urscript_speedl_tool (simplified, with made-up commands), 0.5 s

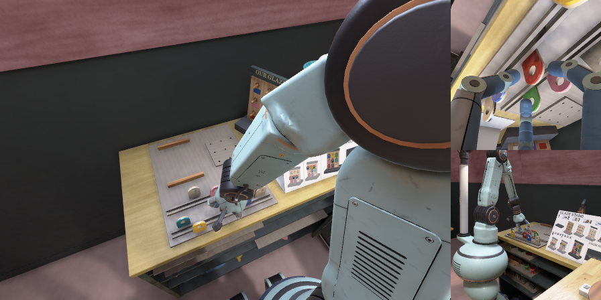R 12 602 294, -6 97 25, -55 -24 80, 47, tips 0 -17 147, 34 19 147, -34 20 147. Base. Camera 697, 0 75 66, 100 0 0

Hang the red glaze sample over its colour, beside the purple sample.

speedl(in_tool([0.001, -0.008, 0.067, 0.00, 0.00, 0.02]), a=5)
rq_move(170)
set_thumb([0.000, 0.000, 0.000])
set_index([0.000, 0.000, 0.000])
set_middle([0.000, 0.000, 0.000])
set_base([0.000, 0.000, 0.000])
